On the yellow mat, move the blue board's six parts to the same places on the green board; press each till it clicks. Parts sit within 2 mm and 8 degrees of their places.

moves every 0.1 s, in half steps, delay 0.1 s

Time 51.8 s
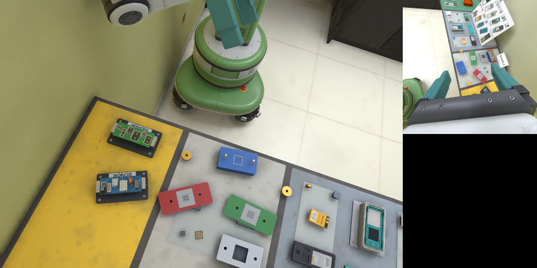C565 R528579332545572448461463416094e471614385

hold
B500505500
B500516500
B500530500
B500541500
B500547500
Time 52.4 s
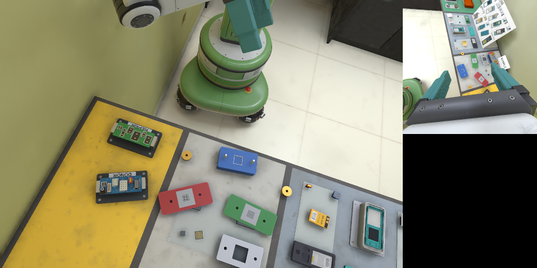C565 R537579331546572448461463416094e478614384

B500546500
B500539500
B500527500
B500512500
hold
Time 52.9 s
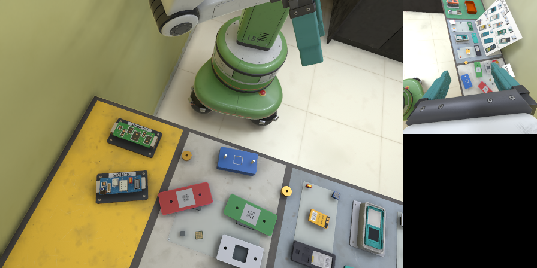C565 R558579327545572448461463416094e500614380

hold
hold
hold
hold
R488512487501492498460e499510511
R475526474503484499460e496520521
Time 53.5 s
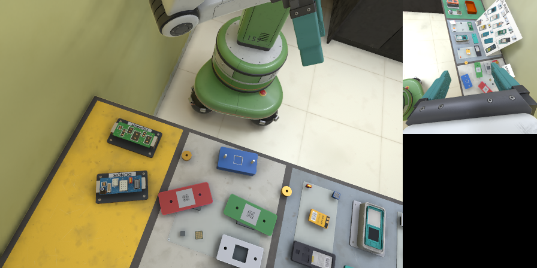C565 R557579327545572448461463416094e500614380

R461542462504474497460e493518535
R453550456505466498500e491508536
R449552454505464498460e492494525
R452552457507464499460e493484514
R457548462507464499462e493470505
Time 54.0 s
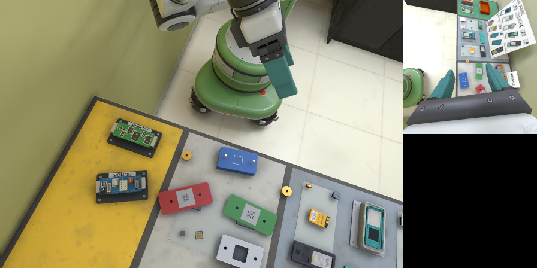C565 R547590317558573464482468407068e499617387

R458546467508462502500e494460495
R461542471507462504500e496454487
R464540473507464504500e498450481
R467538476507464504500e502444474
R468538479506462505500e506444471
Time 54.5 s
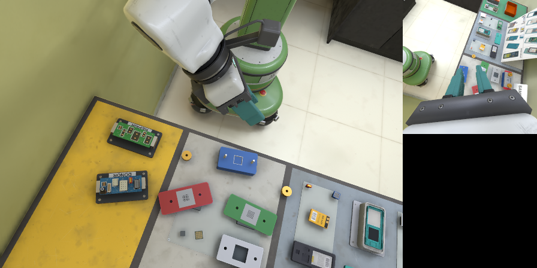C565 R537602309565575490515475404030e498607385

R469536482506462505500e509442464
R472536485508464506500e514444460
R473534486508464506500e519448458
R475530487505464507500e522440457
R476530490505462507500e527428456
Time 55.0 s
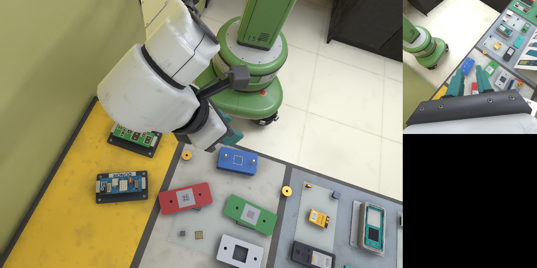C565 R528612304561577518547482414030e501592375

R475530492505462507500e535420453
R477528493505462507500e543424450
R479526494505462507500e550434447
R479526496505462507500e550448447
R479526498504464506500e547460448
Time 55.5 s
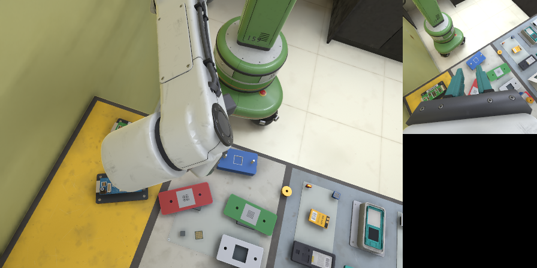C565 R522620302546579541575490434030e510574362

R479526498504464506500e546472454
R480524499504462506500e540484457
R482522500505460507500e533494465
R483522503505462507500e524500474
R486522502504462506500e514504480
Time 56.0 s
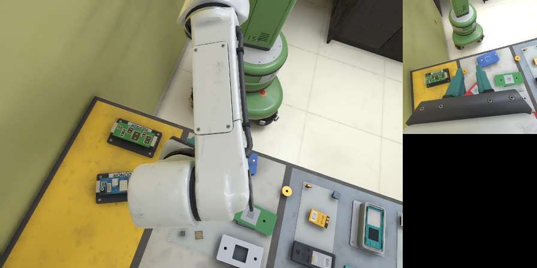C565 R517626301528579555591496459030e522568351

R485522503504462506500e508504488
R485522503504462505500e505506491
R485522503504462505500e504504497
R487520504504462506500
R488518505504462506500
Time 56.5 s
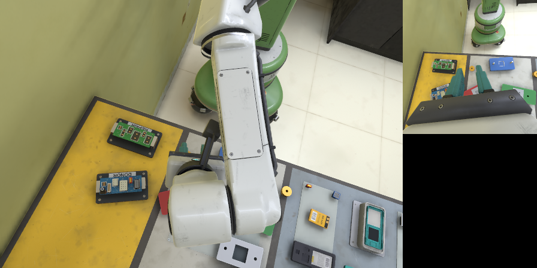C565 R513632302501577564600502496030e524569347

R487518507504462505500
R487518507504462505500
R487518507503462504500
R489516508503464504500e495488511
R488516510504464505500e496486512
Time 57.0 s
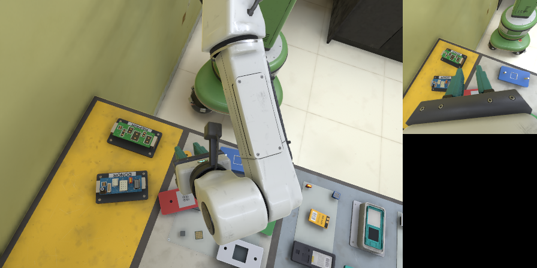C565 R509637303475574562595506531030e523568349

R491516509504462505500
R491516509504462502500
R491514509504462502500
R490514511504462505500
R493514510504462505500
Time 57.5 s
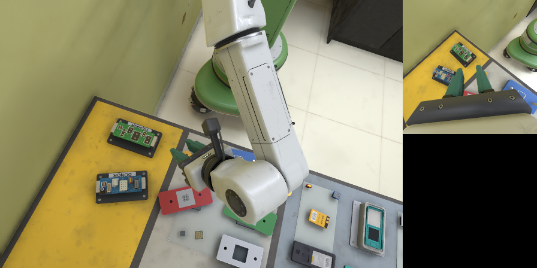C565 R507641305455571554581507559030e520566353

R495514511504462502500
R495514511504462502500
R494514512505464503500
R494514512505464503500
R495514513505462503500e479502528
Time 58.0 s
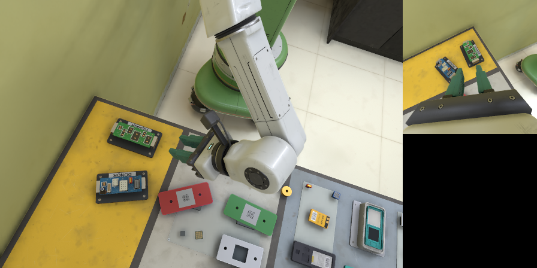C565 R505646308435568536553506585030e517564358

R495512513505462503500e468518535
R496512512506462501500e471516535
R495512513506464501500e480504530
R498510513505470503500e479510528
R498508508504478502500e475524527
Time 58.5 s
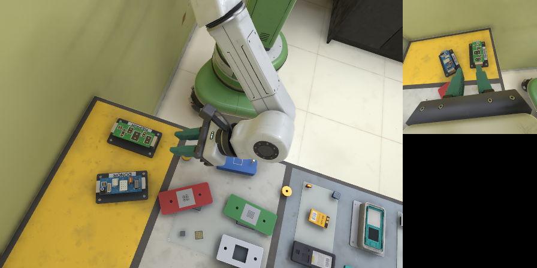C565 R504649312425565515521501598030e511566366

Re482522518
R499500502
R502500501500500500500
hold
R500500500
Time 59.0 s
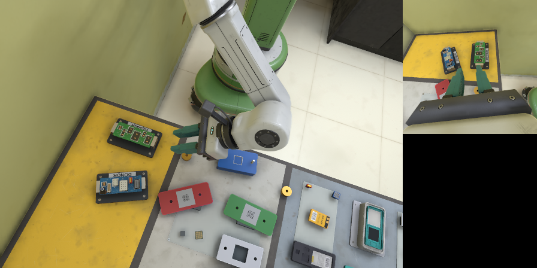C565 R504650313424564508511500599030e507569370

R492502494500498500500
R476508481500492500500
R455520466499488497500
R434534448499484497500e482544509
R423544436499484497500e479566505
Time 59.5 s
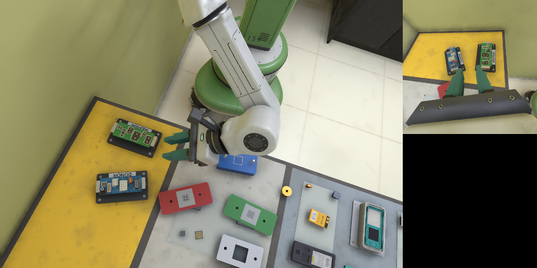C565 R497653307424565504505500600030e507571370

R417552433499484497500e488560496
R426548442499484497500e495546493
R445536454500484500500
R467522472500488500500
R487510486
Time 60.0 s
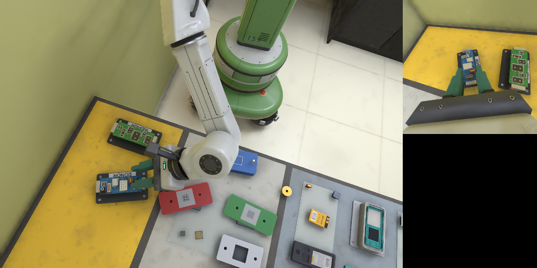C565 R479665293425566494492499600030e504584369

hold
hold
R498518499
R496532498
R496532498
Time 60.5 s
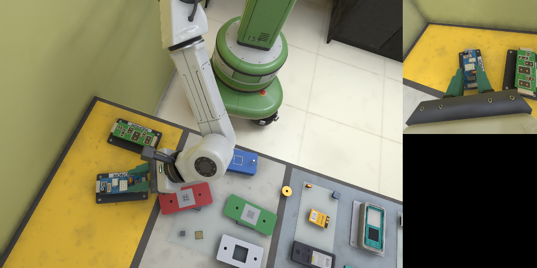C565 R478668292426567493490499600030e504586369

R498520499
R500512500
hold
hold
R499500502498500499470
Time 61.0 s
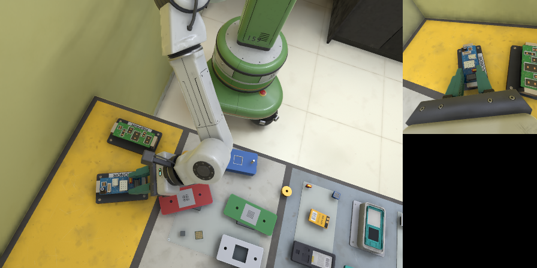C565 R478672292426566493490500600030e504590368

hold
hold
hold
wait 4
R503500499500498500510
R503500499500498500506
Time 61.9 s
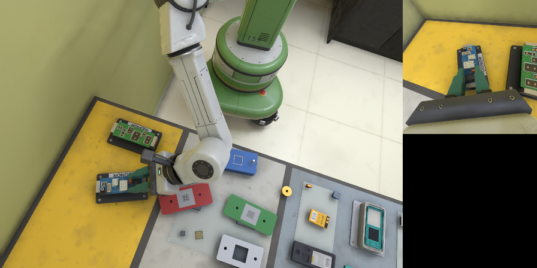C565 R477672292426567492490500600025e504590369

hold
hold
hold
R499498502
hold
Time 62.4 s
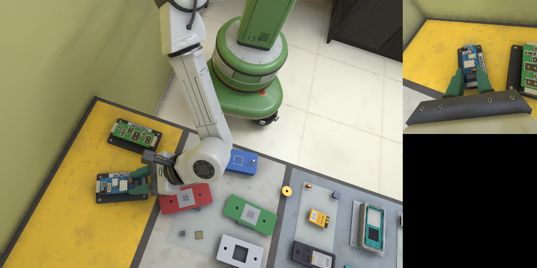C565 R478672292426567492489500599031e504590369

hold
hold
hold
hold
R500498500500500500469
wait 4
R500500500
hold
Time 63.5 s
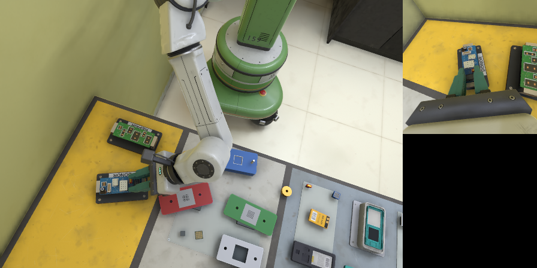C565 R478672292426567492489500599021e503590369

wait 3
R500492500
R501484503500502500500
R502476519500510500500
R506472541500520500500e498478508
R509478570500528500500e493474523
